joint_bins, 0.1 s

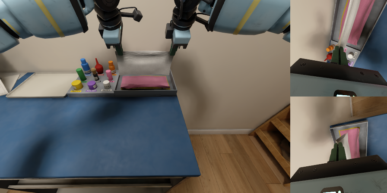R joints 144 19 -97 70 -90 81 -39, 680 -116 193, 42 0 -91, -91 0 -42, 2. L joints 140 18 -91 69 86 -85 -39, 681 104 193, 42 -1 -91, -91 0 -42, 2. Torso joints 335. Base. Head 0 45. Camera 219 0 388, 71 0 -71, 0 -100 0

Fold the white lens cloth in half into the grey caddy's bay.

125 123 127 117 124 122 123 0 125 124 128 117 123 134 122 0 128 128 128 128 128 128
